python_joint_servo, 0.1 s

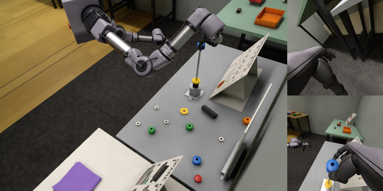R joints 41 61 89 93 -101 1, 489 -486 1077, -20 38 -90, 93 36 -5, 20, tips 15 22 124, 22 69 125, 5 45 63, -12 42 56, -28 40 51. L joints 26 -16 47 -26 -38 18, 612 111 610, 0 0 -100, -100 0 0, 96, tips 15 12 123, 26 -105 124, 5 -106 125, -16 -106 122, -40 -102 103. Torso joints 371. Base. Camera -69 -1239 1705, 19 66 -73, 93 -37 -8
right.servo_j([0.716, 1.073, 1.548, 1.631, -1.764, 0.023])
right.gripper.move(0.020)
right.move_thumb(0.015, 0.022, 0.124)
right.move_index(0.022, 0.069, 0.125)
right.move_middle(0.005, 0.045, 0.063)
right.move_ring(-0.012, 0.042, 0.056)
right.move_little(-0.028, 0.040, 0.051)
left.servo_j([0.451, -0.273, 0.812, -0.447, -0.659, 0.308])
left.gripper.move(0.096)
left.move_thumb(0.015, 0.012, 0.123)
left.move_index(0.026, -0.105, 0.124)
left.move_middle(0.005, -0.106, 0.125)
left.move_ring(-0.016, -0.106, 0.122)
left.move_little(-0.040, -0.102, 0.103)
torso.move(0.371)
base.move(0.000, 0.000, 0.000)

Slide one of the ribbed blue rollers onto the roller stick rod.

right.servo_j([0.699, 1.081, 1.555, 1.641, -1.748, 0.023])
right.gripper.move(0.004)
right.move_thumb(0.016, 0.036, 0.121)
right.move_index(0.022, 0.056, 0.122)
right.move_little(-0.027, 0.040, 0.051)
left.servo_j([0.450, -0.274, 0.812, -0.448, -0.659, 0.309])
